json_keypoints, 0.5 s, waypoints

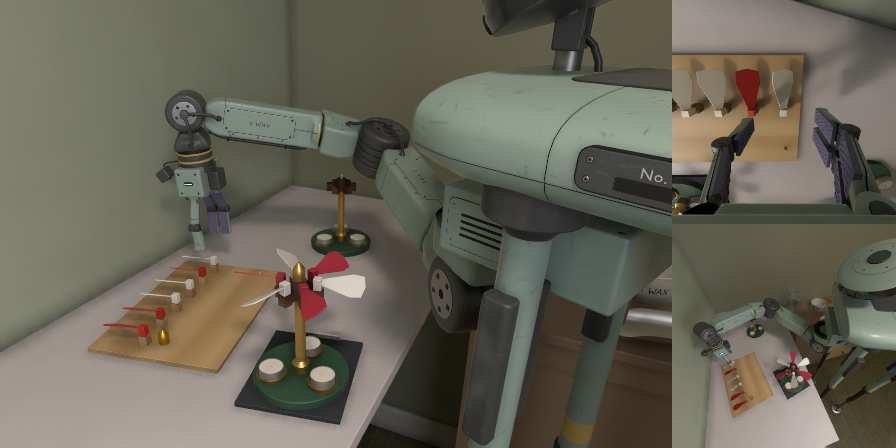R 749 140 951, -5 -6 -100, 59 -81 2, 75. Base. Camera -108 551 1362, 70 -60 -39, -65 -76 1
{"arm": {"points": [755.6, 147.3, 1070.3, 721.2, 178.3, 949.8, 777.0, 101.3, 951.6]}, "base": [0.0, 0.0, 0.000]}

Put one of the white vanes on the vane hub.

{"arm": {"points": [755.8, 147.5, 1058.9, 733.4, 162.5, 938.8, 765.7, 117.8, 939.8]}, "base": [-0.1, -0.1, 0.000]}
